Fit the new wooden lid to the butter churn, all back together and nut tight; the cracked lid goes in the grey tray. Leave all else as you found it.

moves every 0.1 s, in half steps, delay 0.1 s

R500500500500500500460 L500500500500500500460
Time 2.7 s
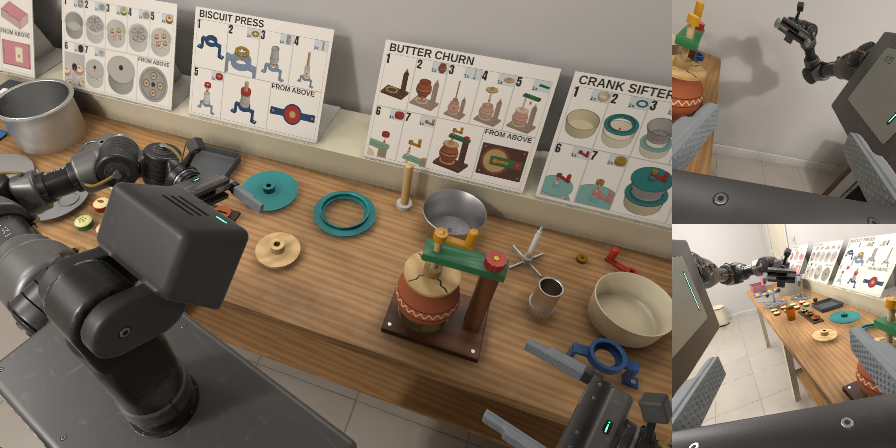C548 R554649315422507563563496578110e587682221 L454659393577507437441474424110e340655400

R507504512490502503460 L516500499502498504460
R516510529474506506460 L542498499506496508460
R529516552457512511460 L574494499513494511463
R540522570443518514472 L600494500517490517500
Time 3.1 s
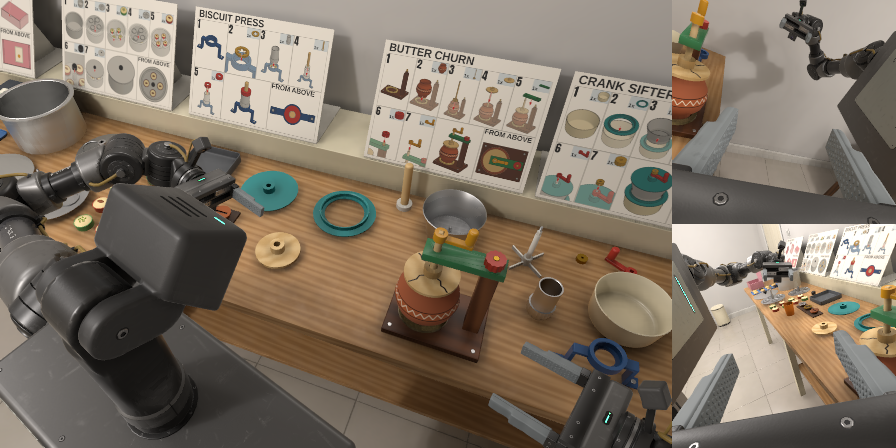C548 R556651318424512564564506576077e589680222 L459659393578511439443474422072e343658402

R547526579435522516500 L616494499519488521500
R549528583433528518500e545450583 L622494498521488523500
R551528585431532518500e540452590 L626492498523486523500
R551528587431536518500e538438588 L626492500523486523500
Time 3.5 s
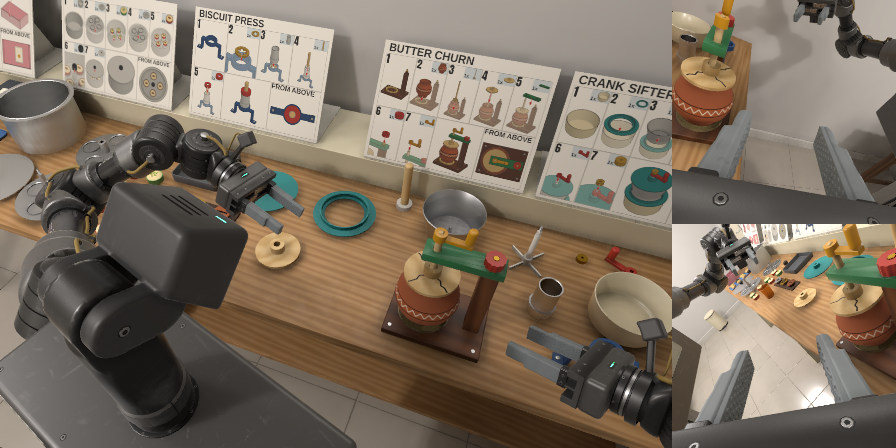C548 R567656336432533565572548551056e600667238 L485658392579532448453479414056e374666419

R551528585433540518500e533428578 L626492500523486523500
R551528585435544518500e525430579 L624492498523486523500
R551528585437548518500e519430581 L626490498524486525500e658418534
R551528585441552516500e513428581 L624490498521486523500e647402519
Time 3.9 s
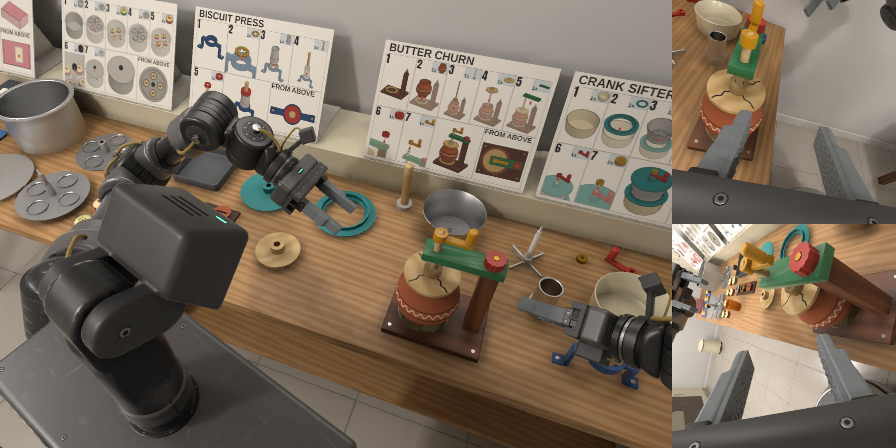C548 R577662352444553563571571503056e606653254 L509657391577551461463487408056e406655429

R551528585443554516500e507426584 L624490500523486523500e634384504
R551526585447556515500e499424586 L622492498523486523500e630380492
R551524583451560513500e493426589 L610492501521486521500e615386479
R551524583451562513500e484422595 L590492500517488517500
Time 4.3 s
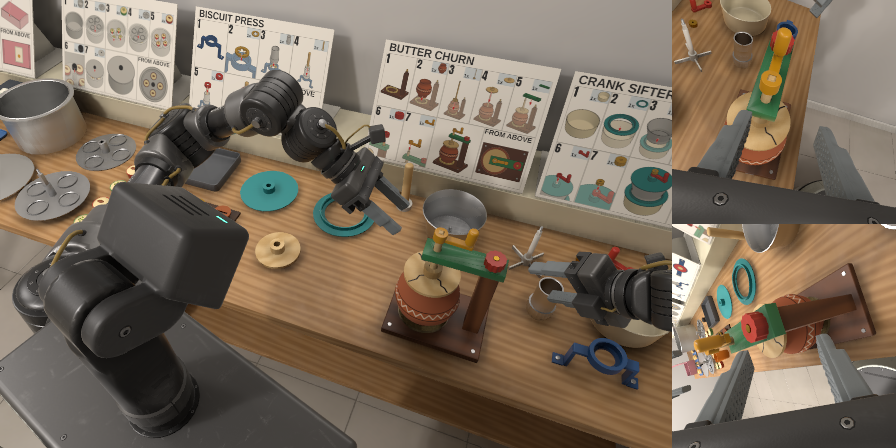C548 R586667366457568559557572459056e607642266 L530655391572565475471495405056e426639428

R551524583455564511500e476422598 L558494502511492511500
R549524585458566509500e466422600 L526498502
R543522577464562506500e460432597
R536516564472552504500e459446585
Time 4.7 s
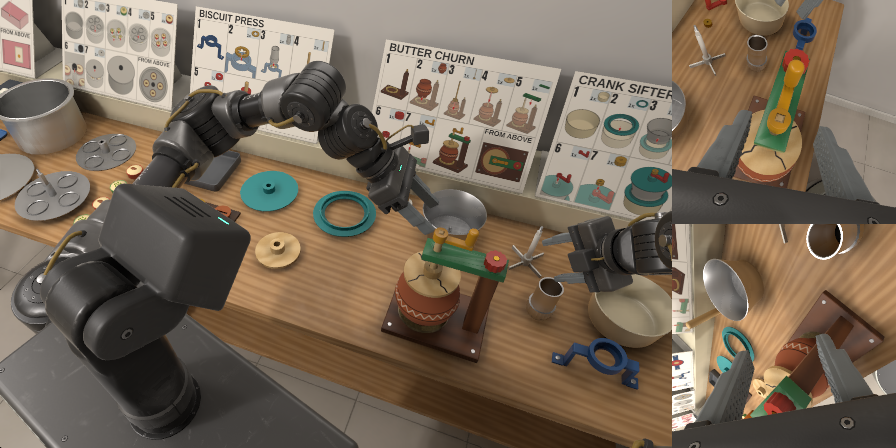C548 R597672382474582551524557422056e603627285 L541654390568571482475500403056e441626424

R527510542482536503500e468470562
R513504519492520500500e484486529
hold
hold
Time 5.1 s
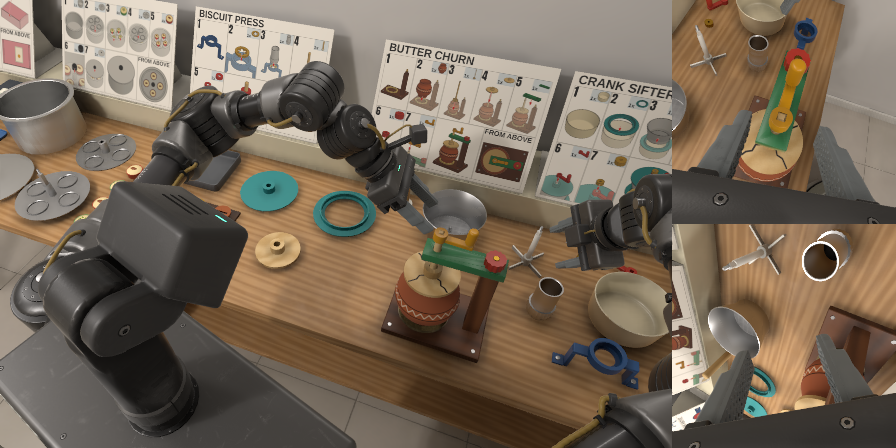C548 R602674389483587547505548413056e597620298 L541654391568571482475500403056e441627424

hold
R500500502
hold
L506508500500498500500
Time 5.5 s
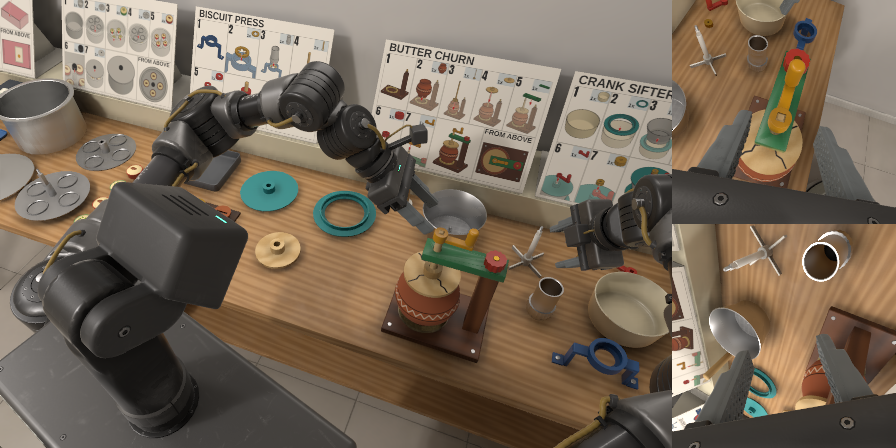C548 R602674389484587547505548413056e597620298 L541654391568571482475500403056e441627424

L514524497500496500500
L522538497500496500500
L524542497500496500500
L522538497
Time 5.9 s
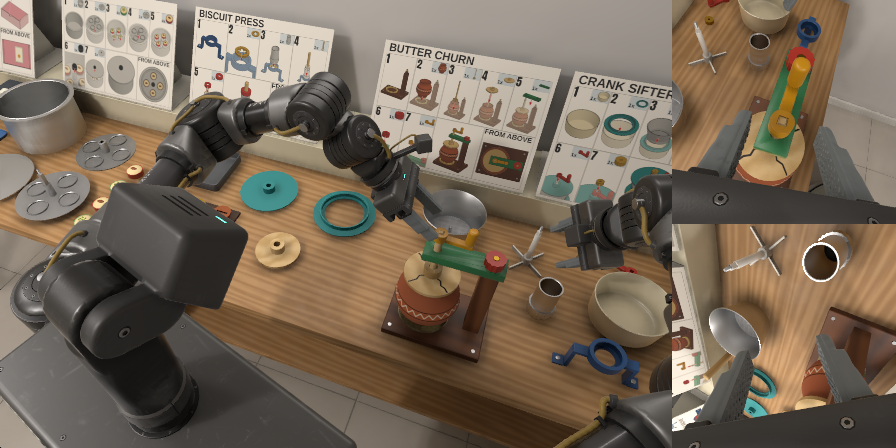C548 R602674389484587547505548413056e597620298 L544659390568571484477500403056e443629423

L520532495
L516522497
hold
hold
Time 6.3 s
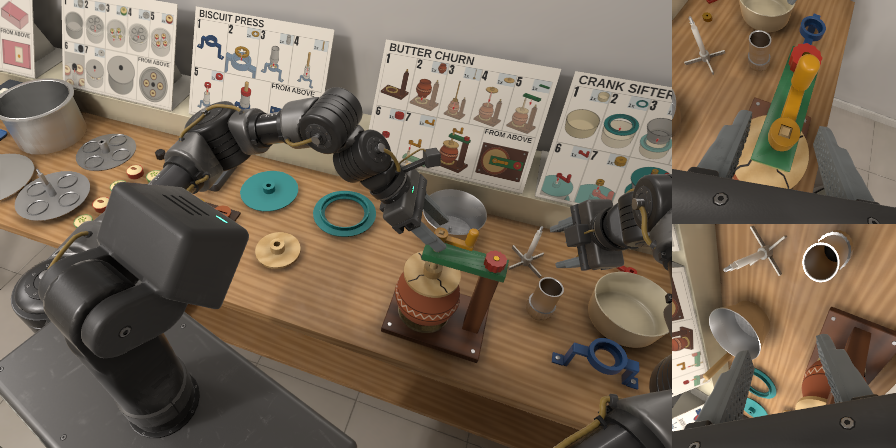C548 R602674389484587547505548413056e597620298 L547665389569571484478500402056e446633422

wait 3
L500500500500500500460
L500500500500500500460
L500500500500500500460
L500500498500500500460
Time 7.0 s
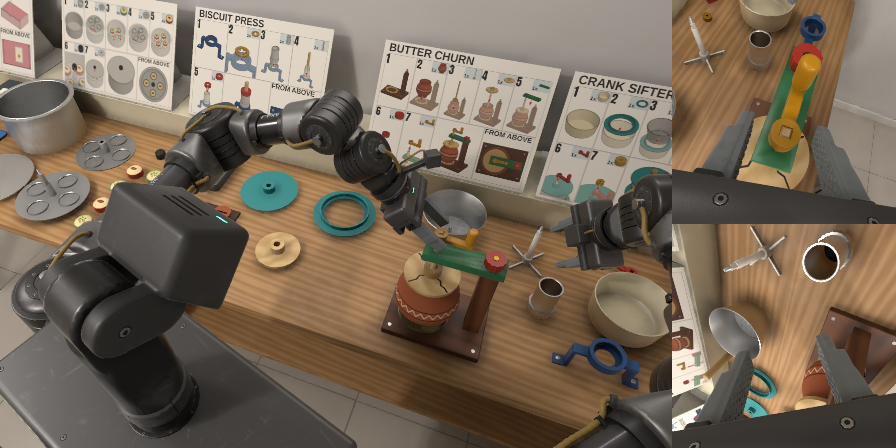C548 R602674389483587547505548413056e597620298 L547665390569571484478500402044e446634422

L500500498500500500470
hold
L498490500500500496500
L498476500498500492500
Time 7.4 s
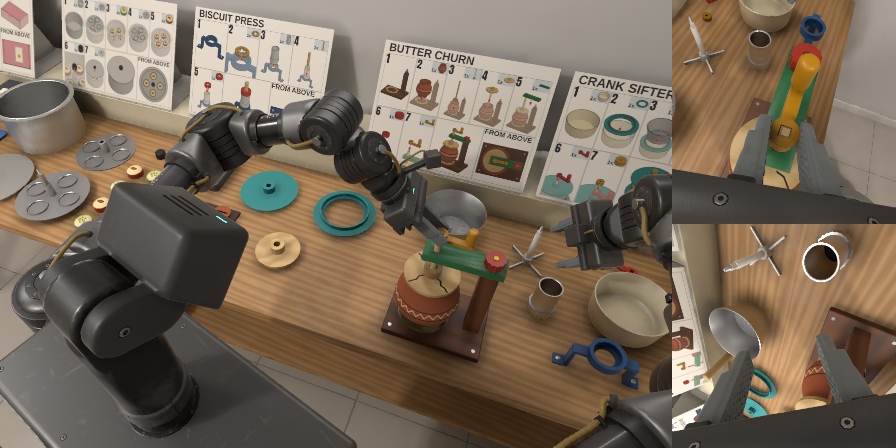C548 R602674389483587547505548413056e597620298 L547665389569571484478500402023e446634422

R494496498496508504500 L496458504495498490500
R486490497491522511500e493482508 L491442511498496494500
R482478495483542517500e485460513 L476458532500492498500
R480466493475558522500e475442516 L454500563500486500500
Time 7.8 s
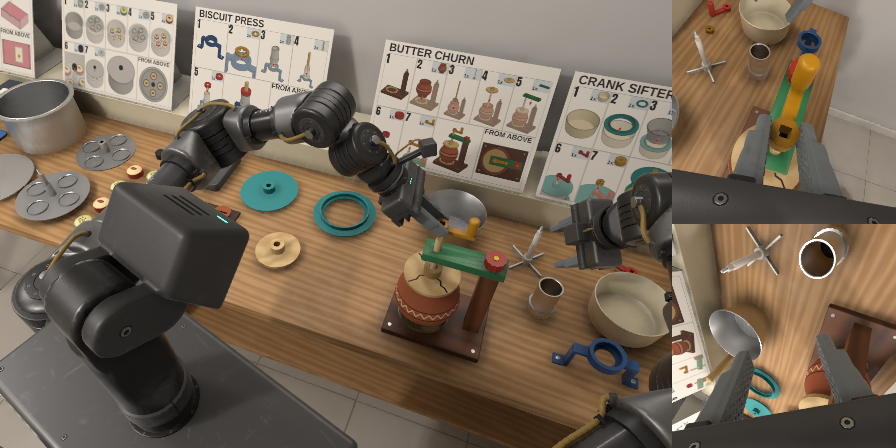C548 R600673389484588545494545411056e596616299 L546657391572567484480499402023e442630424

R477458491471570524500e465428524 L439546586500482500500
R476458493471572524500e459424525 L439578588500482500500
R472464494471574522500e455428525 L445598580500482500500
R467472488471576520500e455440525 L454606569500480500500
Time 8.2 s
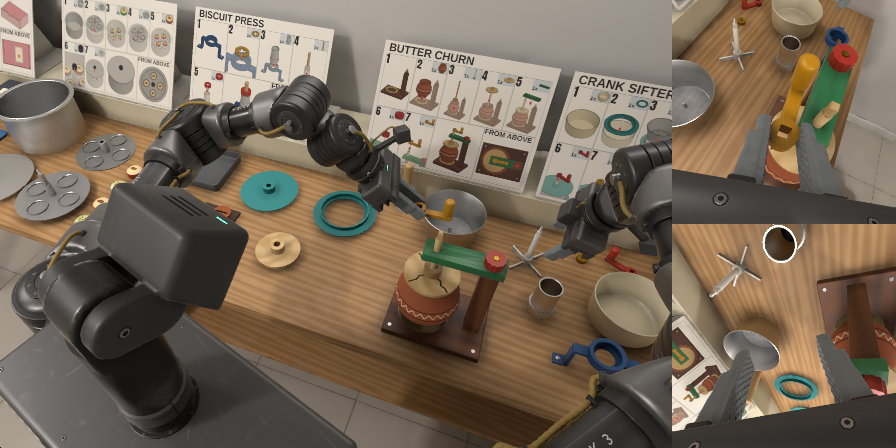C548 R596665388488593535448524418056e589602303 L536667407573567493491499400023e428640428

R461482484473578518500e459448523 L460612559500480500500
R457490485475578516500e463458520 L463618552500480500500
R453498487475578512500e463466522 L469620546500480500500
R451504487475580510500e462472526 L472626540500480500500
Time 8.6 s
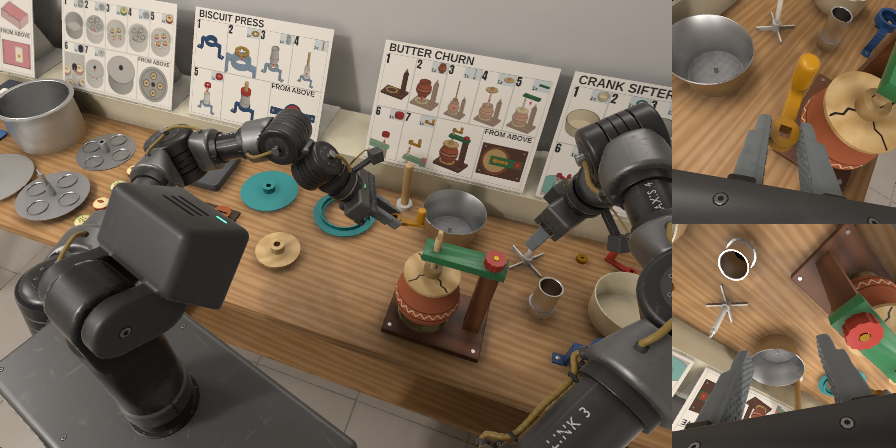C548 R589662385491596525415506448056e583595306 L529686417574567501503499400023e419652428

R453506487476582507500e462474526 L480630533500480500500
R453508485478580507500e461476524 L484630525500482498500
R453504485480580503500e460480527 L489622517502484498500
R453504485480580501500e458482529 L493610508502486500500
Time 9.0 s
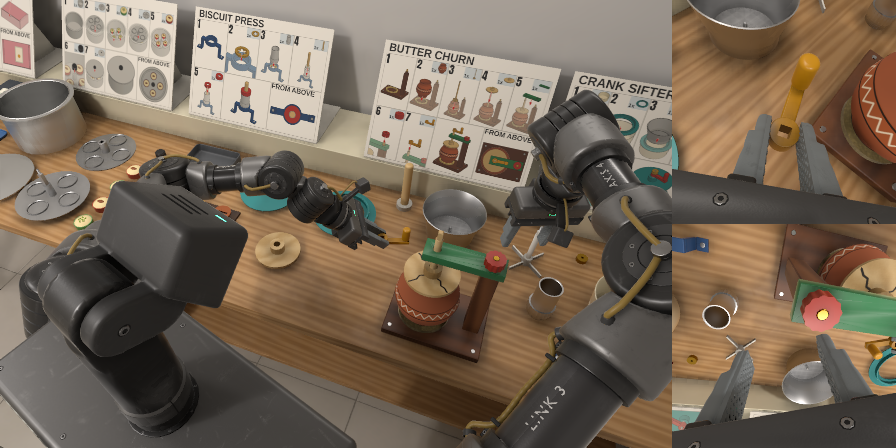C548 R580663383496599513400496501056e576590311 L525711424573568510515498401023e412668425

R457502487482574499500e460486529 L498586504500490500500
R463500488486562499500e463484522 L500560502
R475498492490542499500e473486514 L500532500
Re484490507 L500514498
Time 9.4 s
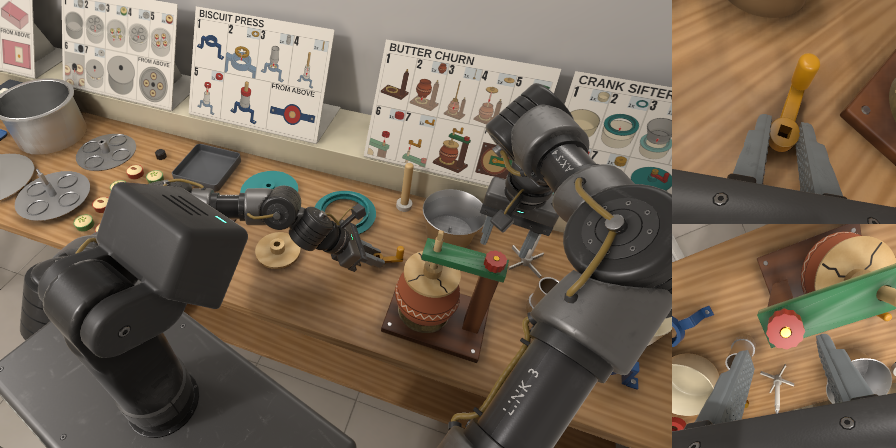C548 R571663381500600502413499549056e568587317 L524729426572568516522498403023e411678421

hold
R500500500500500500500
hold
L500500500500500500533
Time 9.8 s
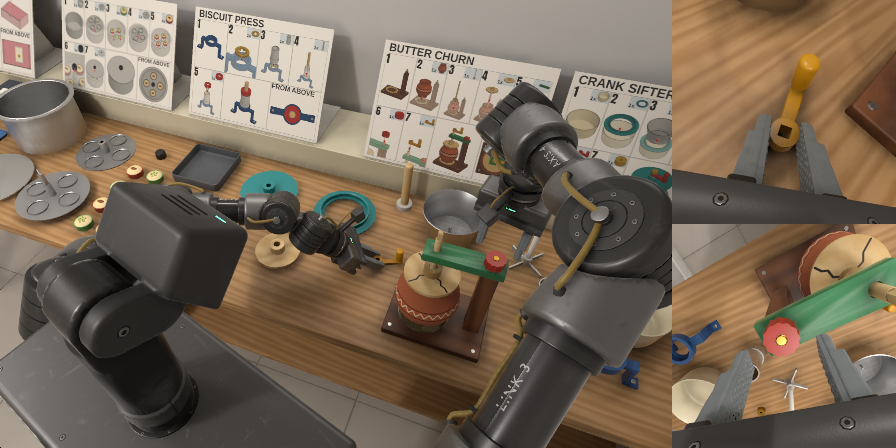C548 R570663380500600500417500556056e566585318 L524731426573567516523499403023e410679420

hold
hold
hold
L502500498
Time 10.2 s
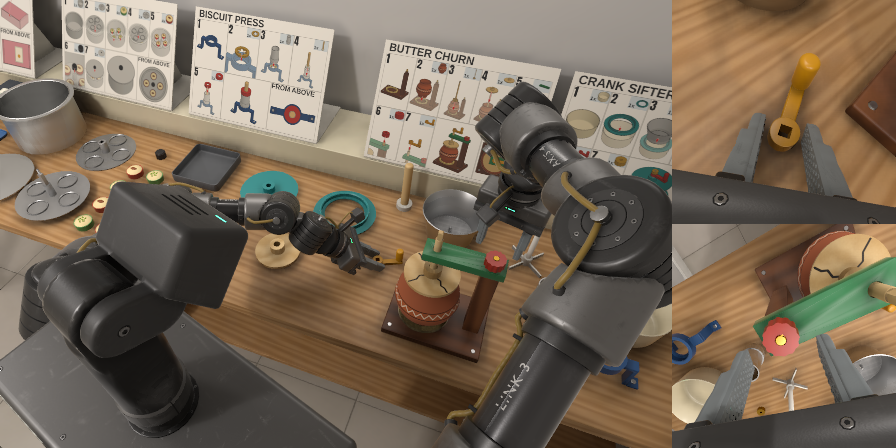C548 R570663380500600500417500556056e566585318 L524731426573567516523499403048e410679420

hold
R502502500 L498496498
R504516500 L486480497
R504530500 L474458494
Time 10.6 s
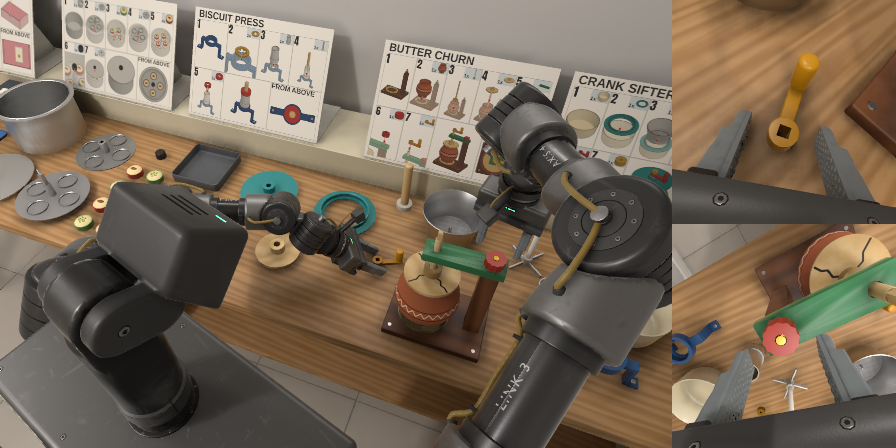C548 R570663380500600500417500556056e566586318 L524731425572567516523499403056e410679420

R504540500 L467434484500508502500
R502540500 L468418474500516502500
R502536500 L478406461500520502500
R500532498 L489400451500524502500
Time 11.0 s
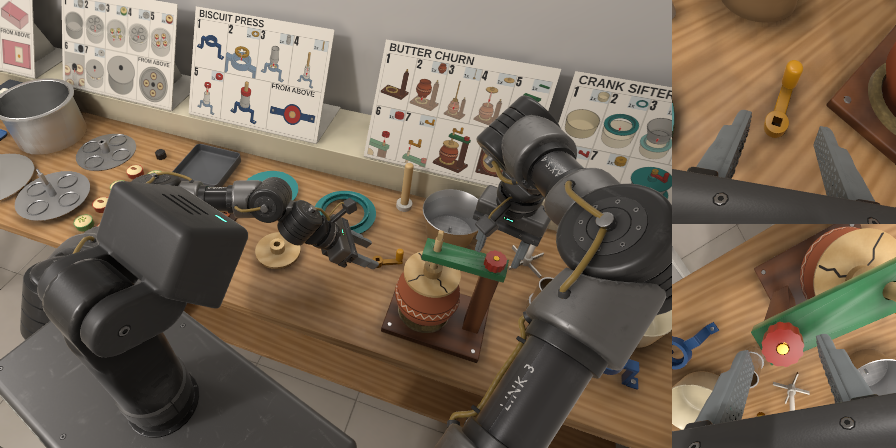C548 R571670381500600500417500556056e569590319 L518720423573567513518499402056e405673423

R500518500 L503398444500526502500
R500508498 L510400441500526502500
L516402439500524502500
R500500500 L518400437502526502500
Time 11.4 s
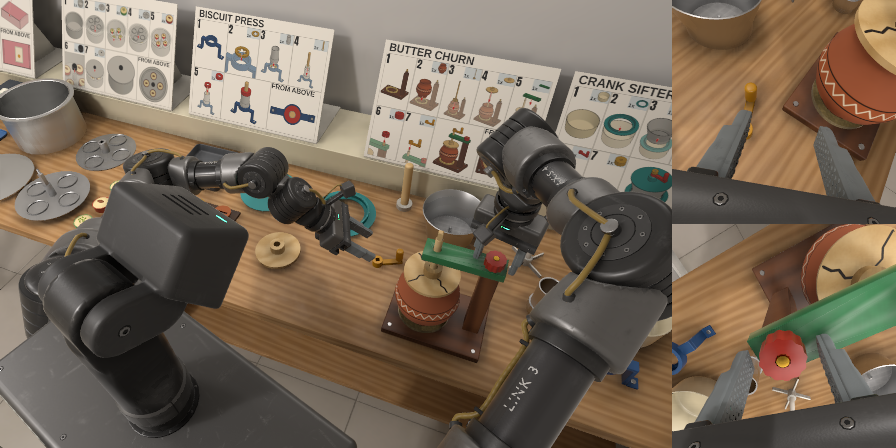C548 R571674380500600500417500556056e571592319 L517700413573568501502500400056e407661427

L518402437502526502500
L514406439500524502500
L511418449500520502500
L508434459500516502500
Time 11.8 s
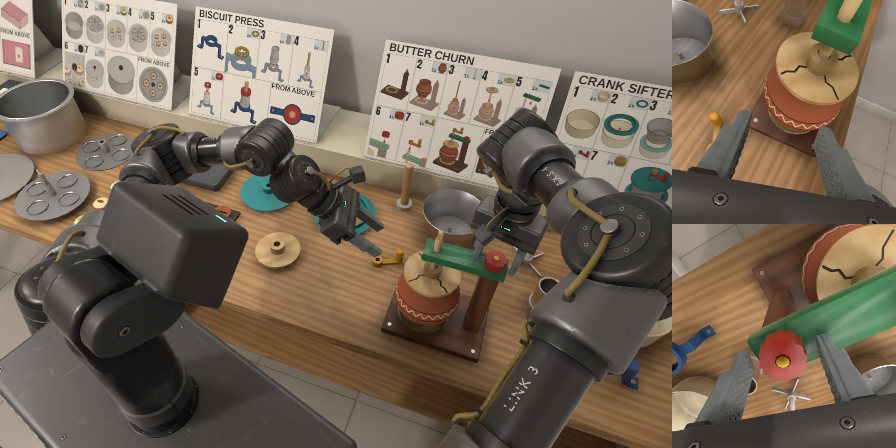C548 R571674381500600500417500556056e571592319 L520681401572569490486501401056e415648429

L503462478500510502500
hold
R500500500 L500498500
hold
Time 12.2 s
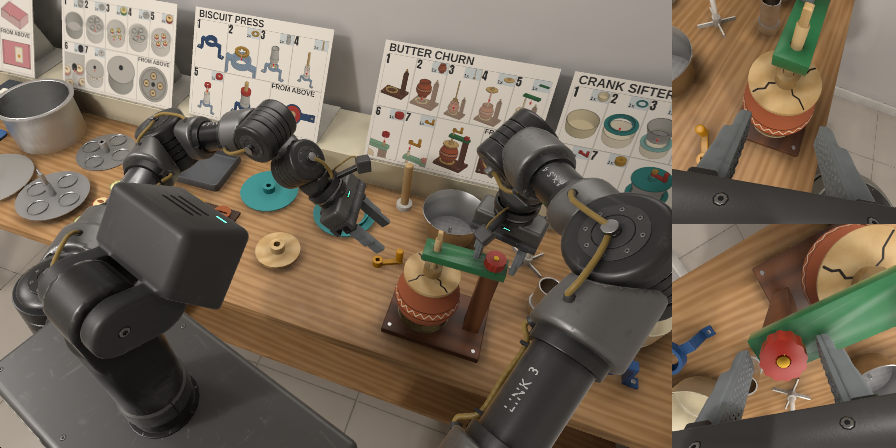C548 R571674380500600500417500556056e571592319 L521672395570569485478501402056e419641430

hold
R500500498500500500460
R500500498500500500460
R500500500500500500460
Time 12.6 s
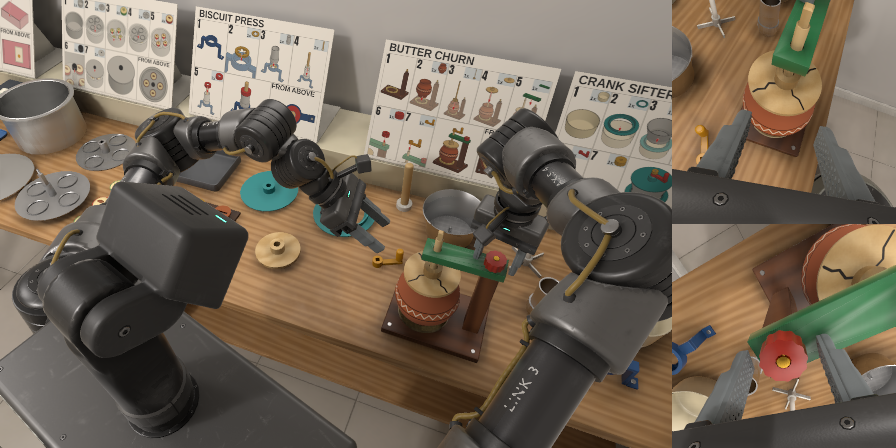C548 R571674380500600500417500556049e571592319 L521672395570569485478501402056e419642430

R500500500500500500460
R500500500500500500490
R500500500500500500490
R500500500500476500490
R500500500500434500500e490484497
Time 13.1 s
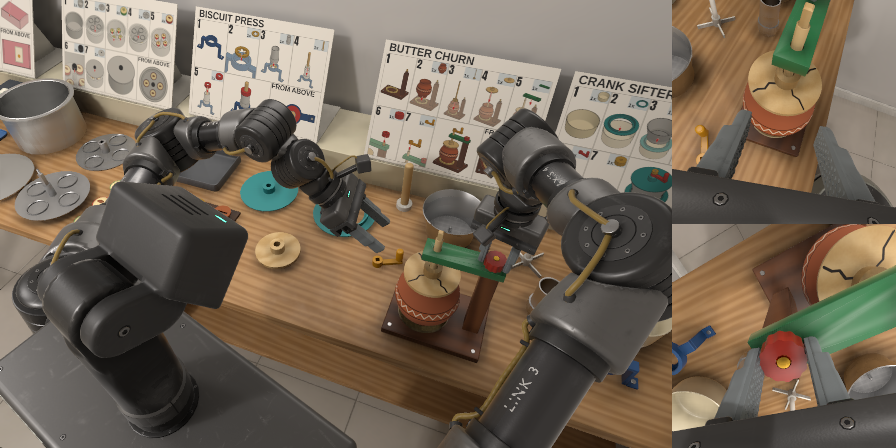C548 R571674380500600500417500555036e571592319 L521672395570569485478501402056e419642430

R500500500500398500500
R500498500500382500500e492486495
R502498500500380500500e502498496
R502498500502380500500
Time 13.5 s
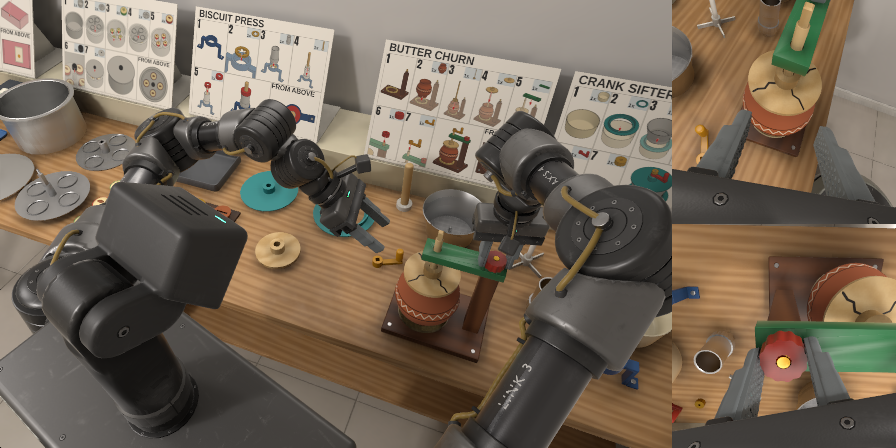C548 R570674380500600500400500502036e569589319 L521672395570569485478501402056e419642430

R502498500502382500500e502498496
R502498500500380500500e500498496
R502498500502380500500e502498498
R502498500502380500500e504498498
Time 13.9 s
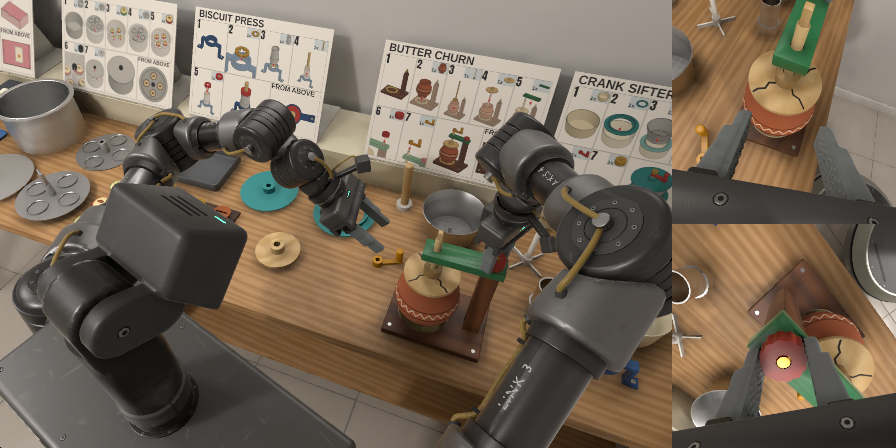C548 R570674380500600500430500428036e569589318 L521673395570569485478501402056e419642430

R504498500502382500500e504502498
R504498500502382500500e502500498
R504498502502380500500e504502498
R504498502502380500500
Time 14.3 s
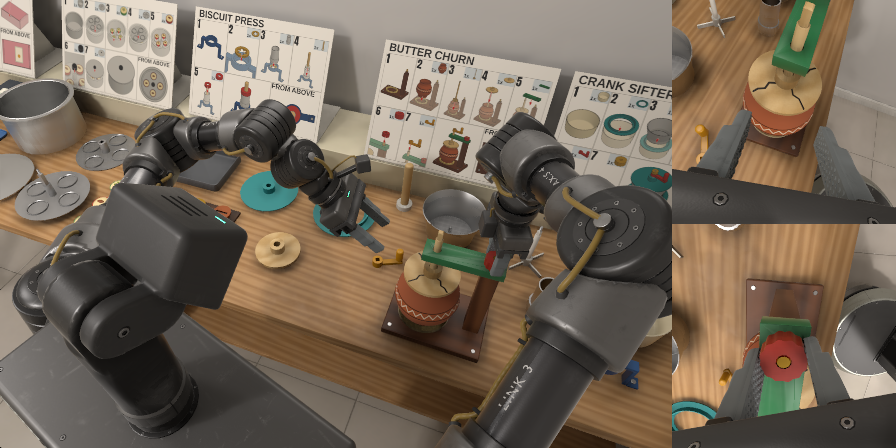C548 R570674380500600500504500400036e569589318 L521673395570569485478501402056e419642430

R504498502502380500500e502498498
R504498502502380500500e506504498
R502498502502382500500
R502498504502382500500e502500498
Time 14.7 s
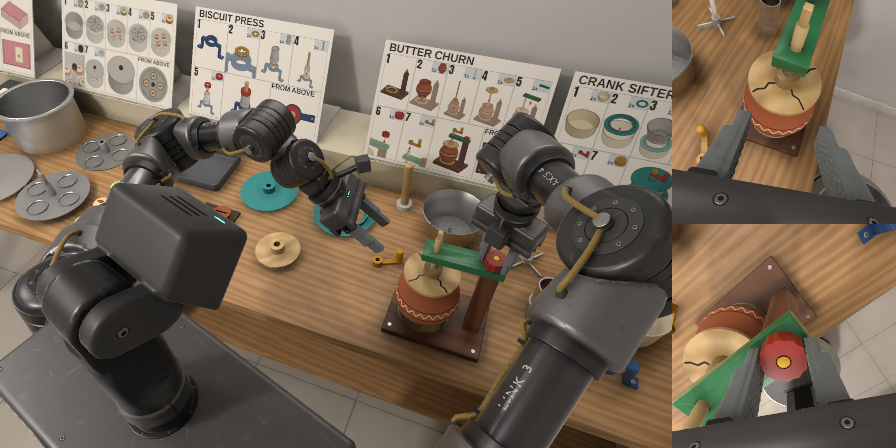C548 R570674380500600500576500435036e569589318 L521672395570569485478501402056e419642430

R502498504502380500500
R502498504502380500500e502502500
R502500504502380500500e504504500
R500498504502382502500e504504500
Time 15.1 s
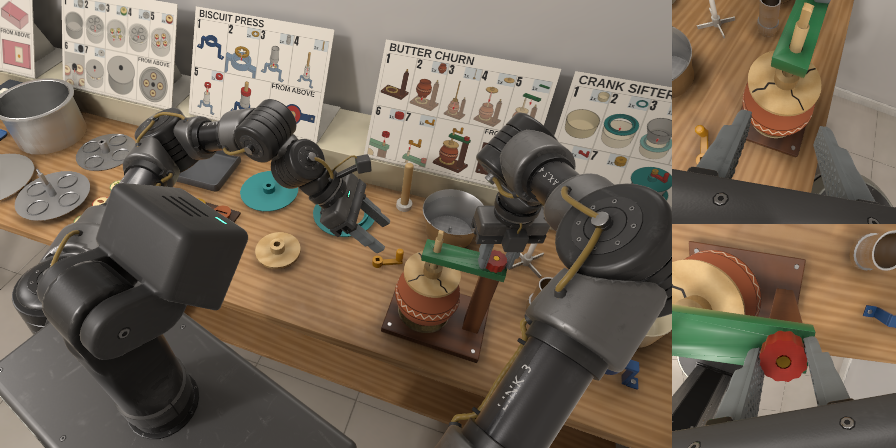C548 R570674380500600500599500511036e569589318 L521672395570569485478501402056e419642430

R500498502502380502500e500498500
R500498502500380500500e500500500
R500498502500380500500
R500498502500380500500
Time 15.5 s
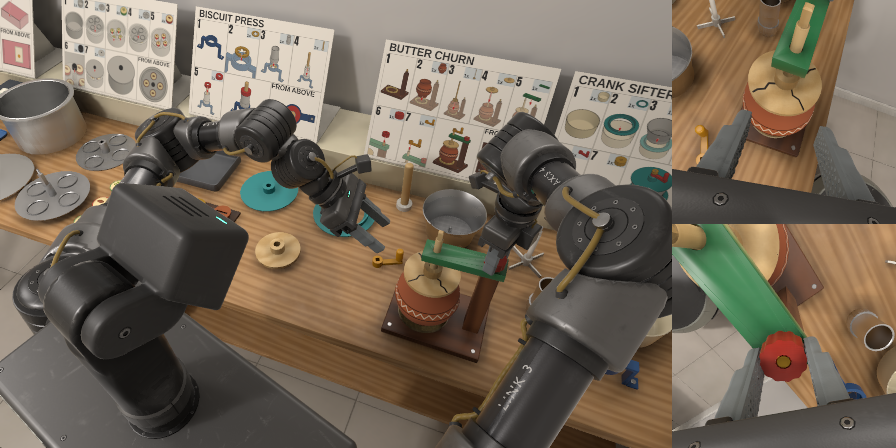C548 R571674380500600500552500585036e569588318 L521672395570569485478501402056e419642430

R500498502500404500500
R498500502500448500500
hold
hold
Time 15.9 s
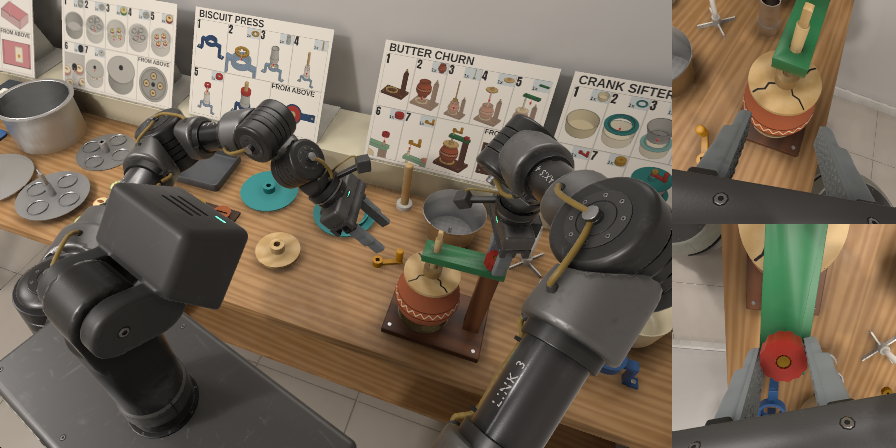C548 R571674380500600500502500600036e567586318 L521672395570569485478501402056e419642430

R498500500500500500500
R498500500500500500511
hold
hold
hold
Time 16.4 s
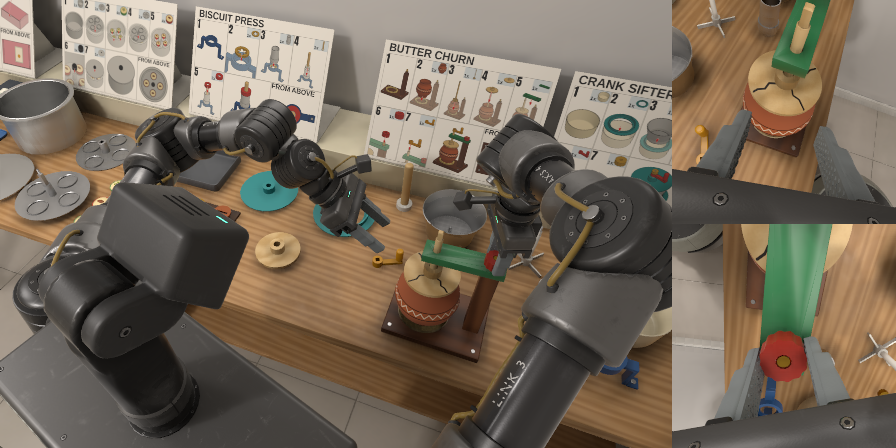C548 R571674380500600500501500600037e566586318 L521673395570569485478501402056e419642430

R500498500500508500500
R502498500500546500500
R502500500500590502500
R500500500500616502500
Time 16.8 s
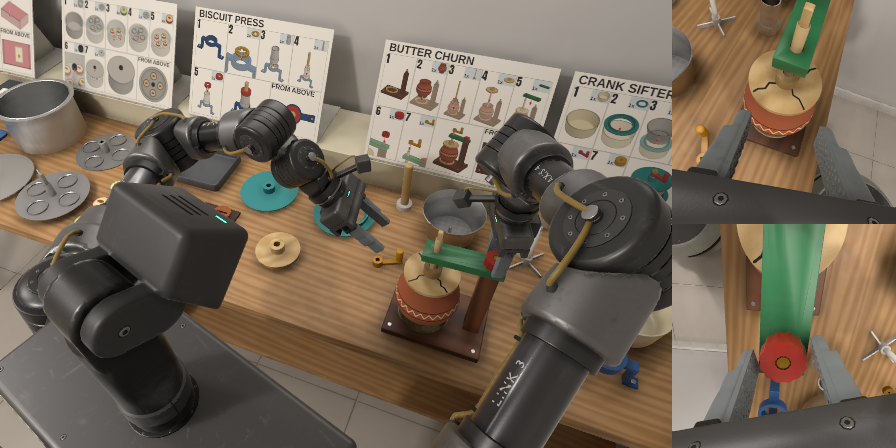C548 R570674380500600500512500599047e567587318 L521672395570569485478501402056e419642430

R500502500500620500500
R500500500500622500500
R500500498500622500500e512516501
R500500498500622500500
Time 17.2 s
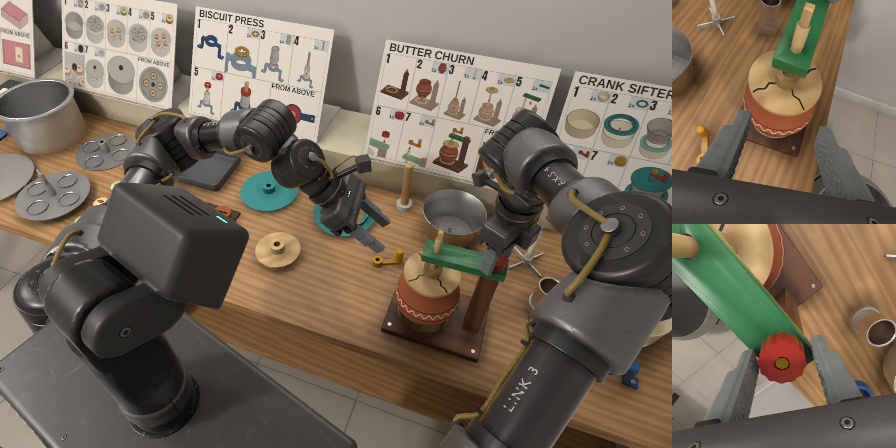C548 R571674380499600500586501551047e572592318 L521672395570569485478501402056e419642430

R500500500500622500500e502502500
R500500500500624500500e500500500
R500498500500622500500e496494500
R498500500500622500500e498498500
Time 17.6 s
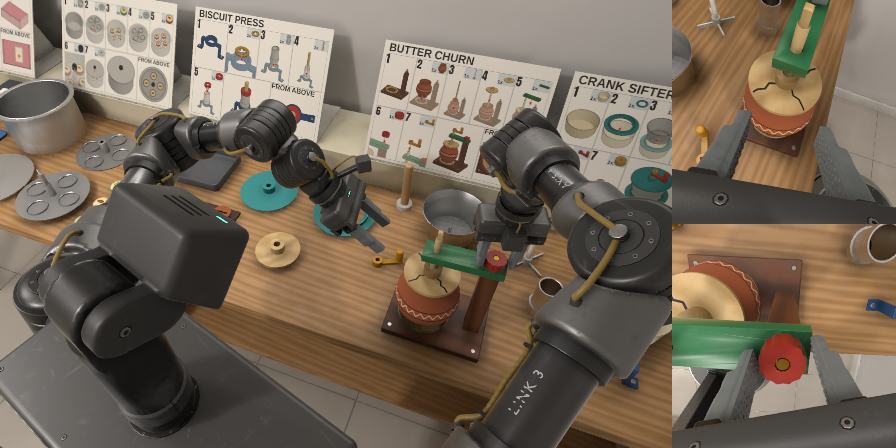C548 R571674380500600501596500471047e572593318 L521672395570569485478501402056e419642430

R500500500500622502500e500500500
R500500500500622502500e500500500
R500500500500622500500e498496500
R500498498500622500500e498498502
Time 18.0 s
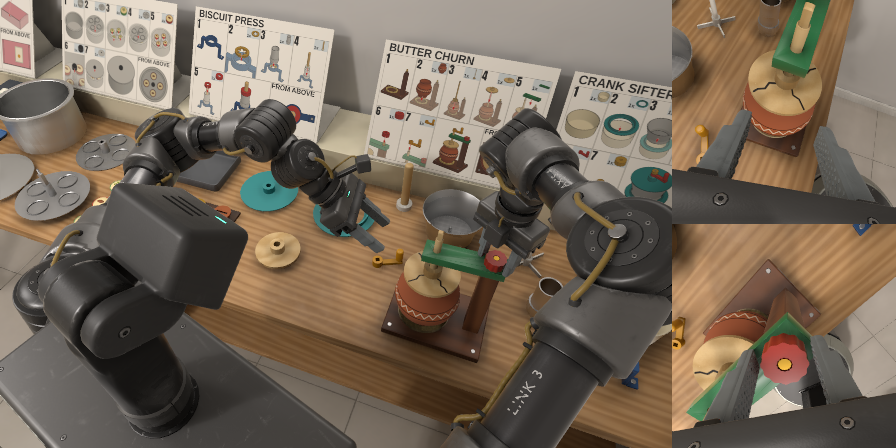C548 R571674380499600501552501414047e572593318 L521673395570569485478501402056e419642430

R498498498500622500500e498498500
R500500500500622502500e500502502
R500500500500624502500e498498502
R500500500500622500500e498500502
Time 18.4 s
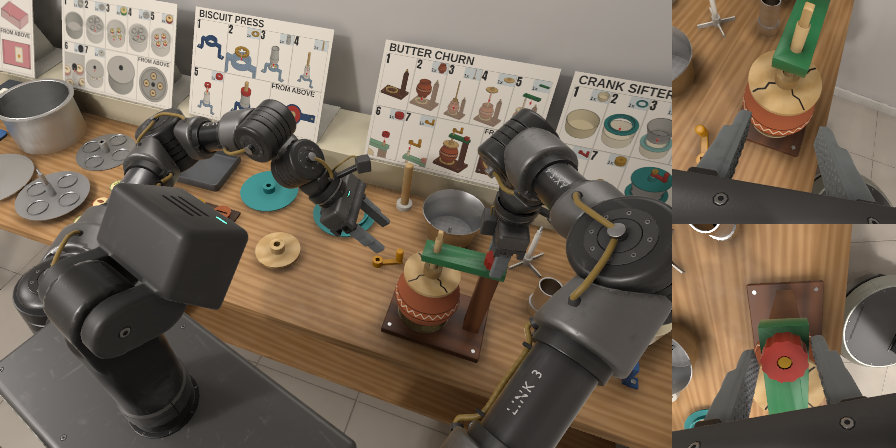C548 R571674380500600501471501404047e572592318 L521672395570569485478501402056e419642430

R500500498498624500500e498502502
R500500500500622500500e498500502
R500500500500622502500e500502502
R500500500500622500500e500500500
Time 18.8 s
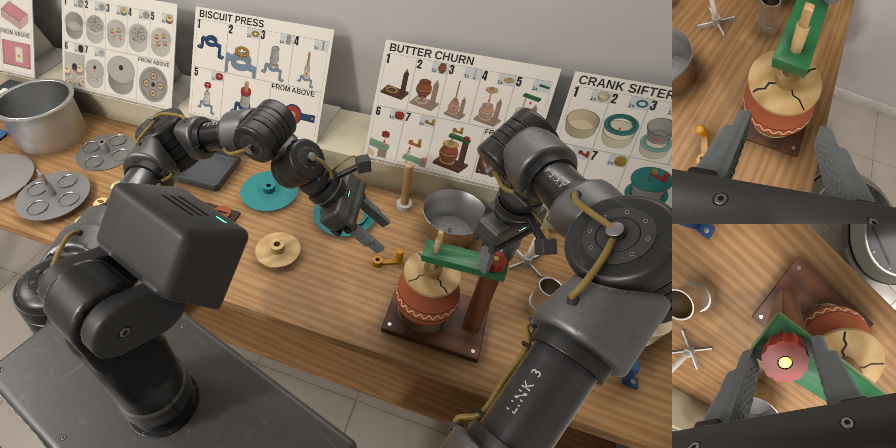C548 R571674380501600500409501458047e571593318 L521672395570569485478501402056e419642430

R500500498500614502500e500502502
R500500498500574500500
R500500500500534500500
hold
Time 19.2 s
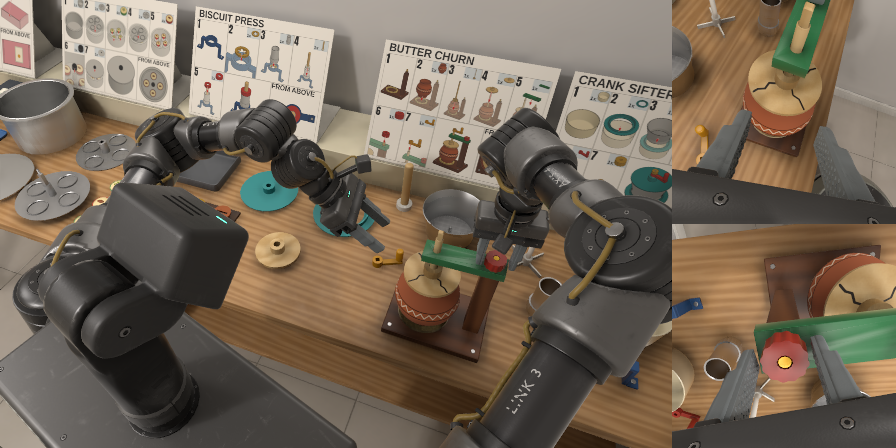C548 R571674380500600500405500530047e572593319 L521673395570569485478501402056e419642430

hold
hold
R500498498500500500460
R500498498500500500460
R500498500500500500460
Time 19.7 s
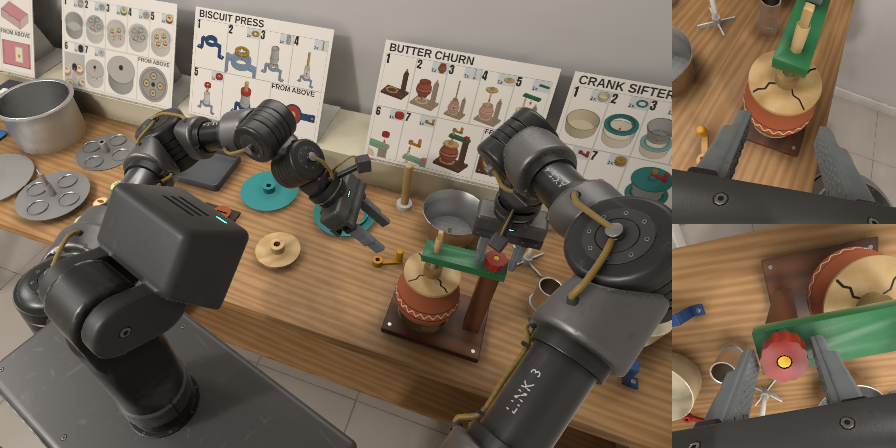C548 R571674380500600500405500532046e572593319 L521672395570569485478501402056e419642430

R500500500500498500460
R502500500500500500490
R502500500500500500490
R502500500500476500490
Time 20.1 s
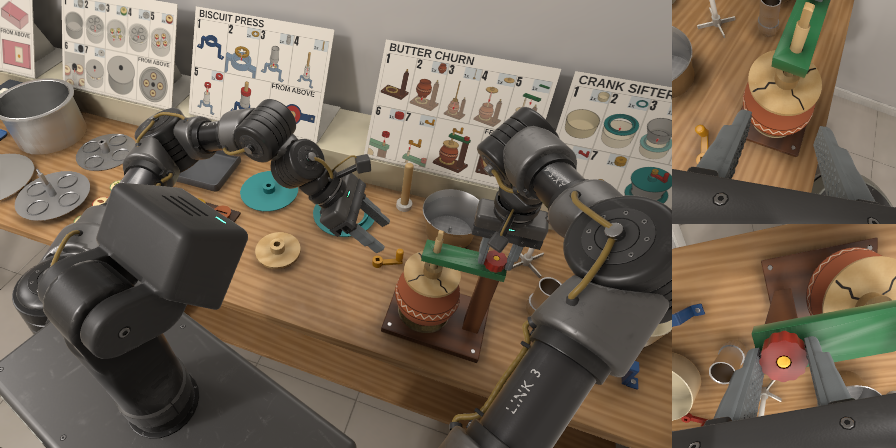C548 R570674380500600500405500531037e572593319 L521672395570569485478501402056e419642430

R500500500500430500500
R502500500500394500500e486476497
R502500500500380500500
R502500500500376500500e490484497
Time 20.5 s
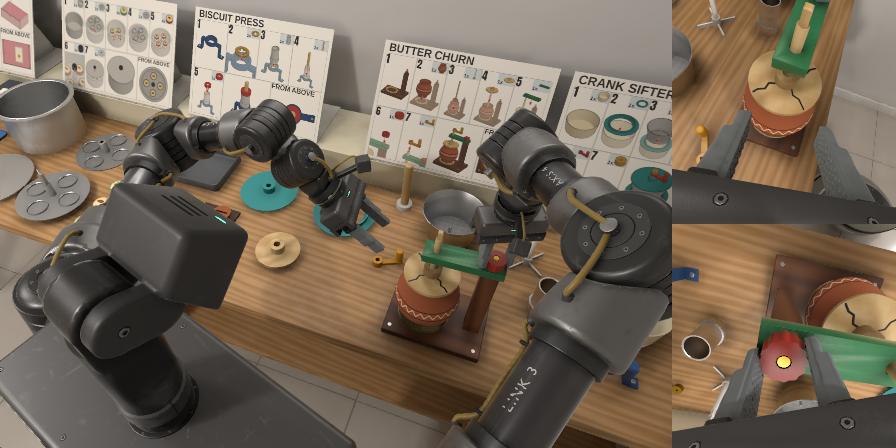C548 R570674380500600500402500482037e570591318 L521672395570569485478501402056e419642430

R502500500500378500500e498496498
R502500500500378500500
R502500500502378500500e502500498
R502500500502378500500e504502498
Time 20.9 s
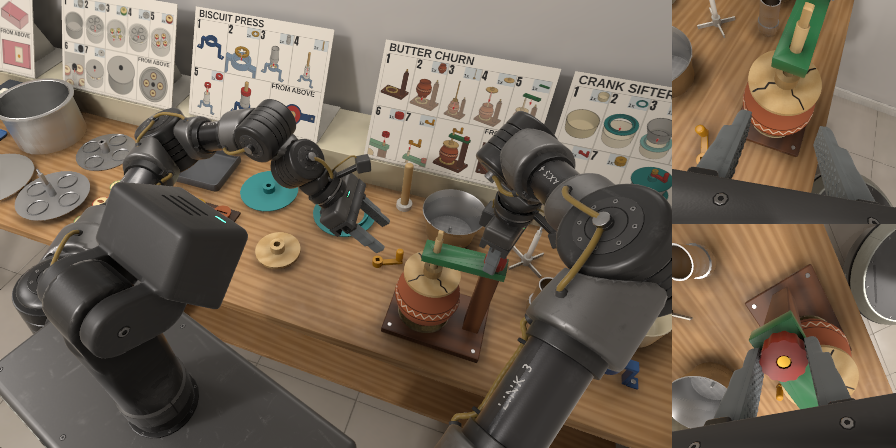C548 R570674380500600500456500410037e569588318 L521672395570569485478501402056e419642430

R502500500502376500500e504502498
R502500502502378500500e502500500
R502500502502378500500e502500498
R502500502502378500500e504500498
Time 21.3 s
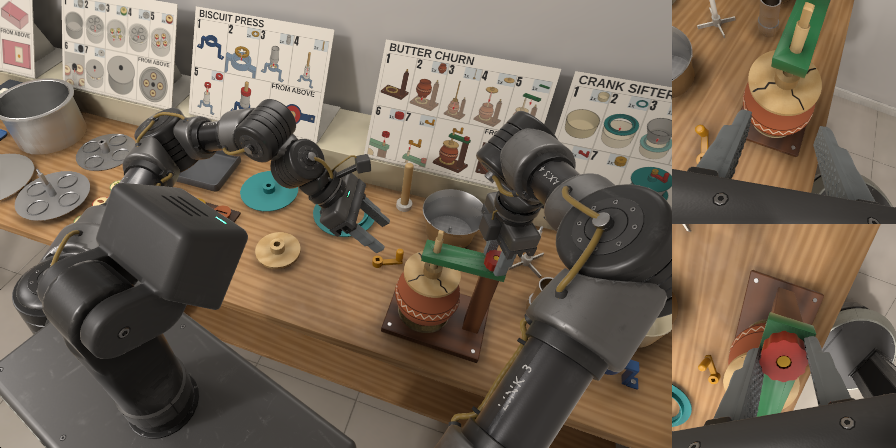C548 R570674380500600500528500404037e569589318 L521672395570569485478501402056e419642430

R502500502502378500500e504502498
R502500502502378500500e504500498
R502500502502378500500e502500498
R502500502502378500500e504502498
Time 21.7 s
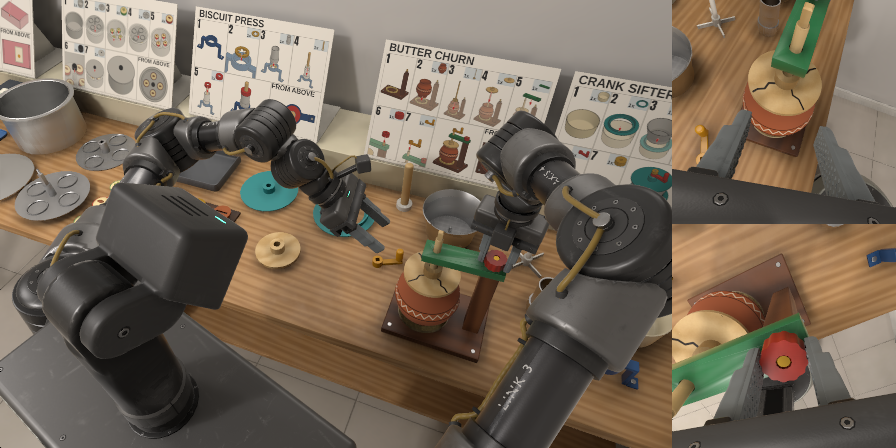C548 R570674380500600500590500456037e569589318 L521672395570569485478501402056e419642430

R502500502502376500500e502502498
R502500502502376502500e502500498
R500500502502376502500e502500500
R500500502502376500500e502500500
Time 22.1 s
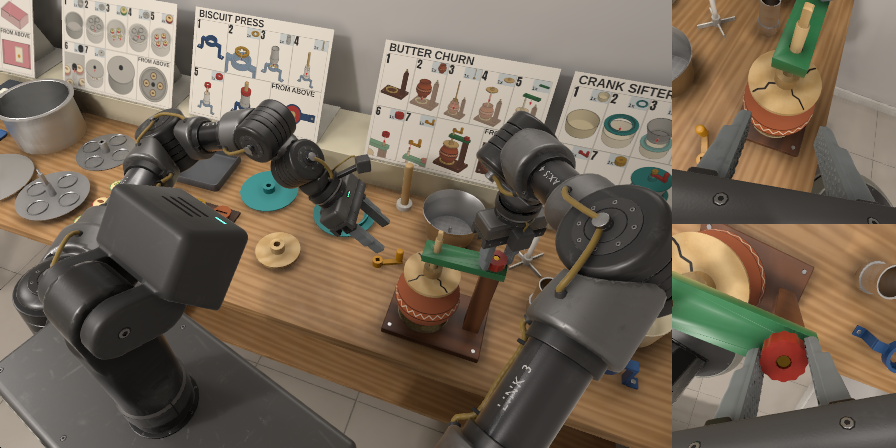C548 R571674380500600500593500537037e569589318 L521672395570569485478501402056e419642430

R500500502500376500500e500500500
R500500502500378500500e502502500
R500500502500378500500
R500500502500402502500
